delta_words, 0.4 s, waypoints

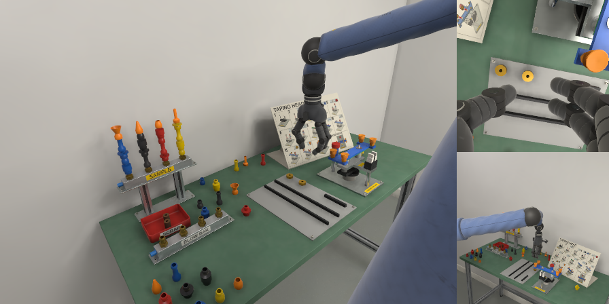R 287 467 953, 1 100 0, 70 0 -72, 42, tips 0 -33 177, 15 31 178, -15 32 178. Base. Camera 1495, -3 44 90, 100 7 0

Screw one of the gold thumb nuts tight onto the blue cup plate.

R left 24 down 146 near 4 ccw 5 open 1t500500500i500500500m500500500 B500500500
